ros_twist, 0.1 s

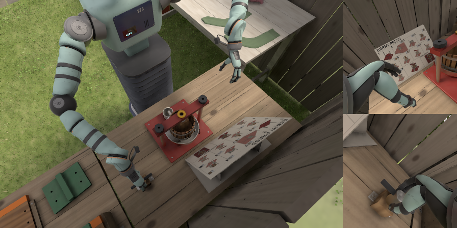R 612 -360 83, 0 0 -100, 100 0 0, 31, tips 13 16 105, 18 60 106, 4 60 105. L 471 232 252, -2 -39 -92, -100 6 0, 70, tips 13 2 105, 18 -80 106, 3 -81 106. Base. Camera 789 -261 966, -38 21 -90, 57 82 -5

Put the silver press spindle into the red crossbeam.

right_twist: {linear: {x: 0.000, y: 0.000, z: 0.000}, angular: {x: 0.00, y: 0.00, z: 0.00}}
right_gripper: {position: 0.022}
right_thumb: {thumb_x: 0.000, thumb_y: 0.017, thumb_z: 0.000}
right_index: {index_x: 0.000, index_y: -0.019, index_z: 0.000}
right_middle: {middle_x: 0.000, middle_y: -0.016, middle_z: 0.000}
left_twist: {linear: {x: 0.000, y: 0.000, z: 0.000}, angular: {x: 0.00, y: 0.00, z: 0.00}}
left_gripper: {position: 0.070}
left_thumb: {thumb_x: 0.000, thumb_y: 0.000, thumb_z: 0.000}
left_index: {index_x: 0.000, index_y: 0.000, index_z: 0.000}
left_middle: {middle_x: 0.000, middle_y: 0.000, middle_z: 0.000}
cmd_vel: {linear: {x: 0.000, y: 0.000}, angular: {z: 0.00}}
